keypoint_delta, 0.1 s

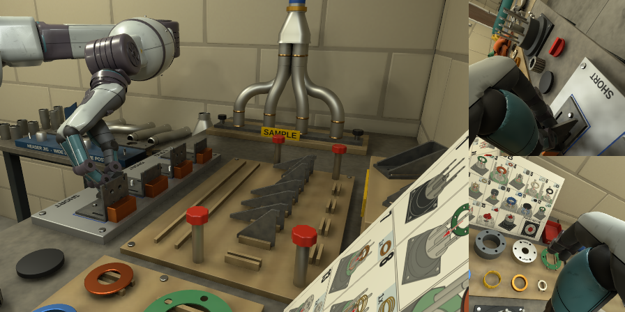R -342 -27 209, 0 100 0, 70 0 -71, 119, tips 21 -14 152, 30 130 154, 6 130 155. L -216 241 543, 40 88 -25, 43 6 90, 0, tips 21 -47 153, 29 -66 154, 6 -66 154. Base. Camera 295, 1 33 94, 100 -2 0

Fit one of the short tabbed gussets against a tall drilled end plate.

R500500500 L501502502t502478492i500514494m500507496 B500500500
